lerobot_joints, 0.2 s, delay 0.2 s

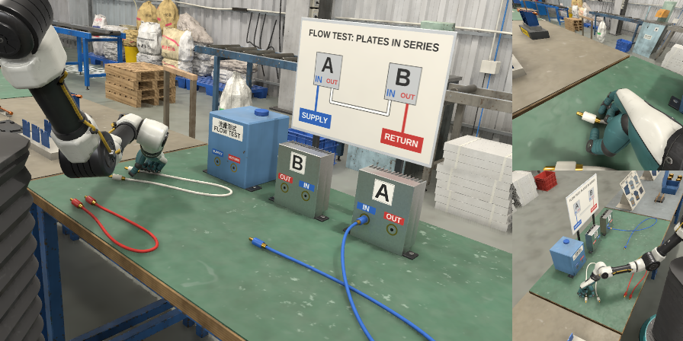R joints 29 9 65 26 -50 19, 630 -247 822, 16 47 -87, 95 -32 0, 17, tips 17 23 106, 17 68 108, 7 43 74, -10 40 66, -22 39 59. Torso joints 399. Base. Camera -800 -544 1347, 94 -4 -33, -2 -100 7
{"j1.pos": 28.9, "j2.pos": 9.0, "j3.pos": 64.5, "j4.pos": 25.7, "j5.pos": -49.6, "j6.pos": 18.6, "grip.pos": 18, "thumb_x.pos": 17.2, "thumb_y.pos": 23.2, "thumb_z.pos": 106.4, "index_x.pos": 17.1, "index_y.pos": 68.3, "index_z.pos": 107.7, "middle_x.pos": 6.5, "middle_y.pos": 43.0, "middle_z.pos": 74.2, "ring_x.pos": -9.9, "ring_y.pos": 40.3, "ring_z.pos": 65.9, "little_x.pos": -21.6, "little_y.pos": 39.0, "little_z.pos": 59.2, "t1.pos": 398.8, "forward.pos": 0.0, "left.pos": 0.0, "turn_left.pos": 0.0}

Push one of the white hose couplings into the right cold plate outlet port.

{"j1.pos": 29.3, "j2.pos": 8.9, "j3.pos": 63.2, "j4.pos": 25.9, "j5.pos": -48.7, "j6.pos": 18.1, "grip.pos": 11, "thumb_x.pos": 17.1, "thumb_y.pos": 27.0, "thumb_z.pos": 105.4, "index_x.pos": 17.6, "index_y.pos": 63.8, "index_z.pos": 106.7, "middle_x.pos": 6.5, "middle_y.pos": 43.0, "middle_z.pos": 73.3, "ring_x.pos": -9.9, "ring_y.pos": 40.3, "ring_z.pos": 64.9, "little_x.pos": -21.1, "little_y.pos": 39.7, "little_z.pos": 58.7, "t1.pos": 398.8, "forward.pos": 0.1, "left.pos": 0.1, "turn_left.pos": 0.0}
